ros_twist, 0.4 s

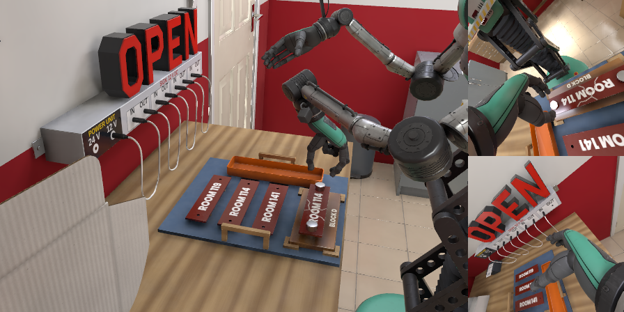R 557 -177 317, 29 87 -39, 86 -42 -31, 96, tips 15 -12 123, 21 106 124, 4 106 125, -13 107 122, -28 104 102. L 392 90 114, 15 -4 -99, 98 14 14, 39, tips 15 -19 124, 24 -73 125, 6 -73 125, -10 -40 66, -21 -39 59. Base. Camera 360 1084 633, 23 -86 -45, -96 -26 2

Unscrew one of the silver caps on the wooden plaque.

right_twist: {linear: {x: 0.000, y: 0.000, z: 0.000}, angular: {x: 0.00, y: 0.00, z: 0.00}}
right_gripper: {position: 0.096}
right_thumb: {thumb_x: 0.000, thumb_y: 0.000, thumb_z: 0.000}
right_index: {index_x: 0.000, index_y: 0.000, index_z: 0.000}
right_middle: {middle_x: 0.000, middle_y: 0.000, middle_z: 0.000}
right_ring: {ring_x: 0.000, ring_y: 0.000, ring_z: 0.000}
right_little: {little_x: 0.000, little_y: 0.000, little_z: 0.000}
left_twist: {linear: {x: 0.000, y: -0.022, z: -0.034}, angular: {x: 0.09, y: 0.28, z: -0.04}}
left_gripper: {position: 0.038}
left_thumb: {thumb_x: 0.000, thumb_y: 0.015, thumb_z: 0.002}
left_index: {index_x: 0.001, index_y: -0.010, index_z: 0.001}
left_middle: {middle_x: 0.001, middle_y: -0.007, middle_z: 0.001}
left_ring: {ring_x: 0.000, ring_y: -0.002, ring_z: 0.003}
left_little: {little_x: 0.003, little_y: 0.000, little_z: 0.002}
cmd_vel: {linear: {x: 0.000, y: 0.000}, angular: {z: 0.000}}
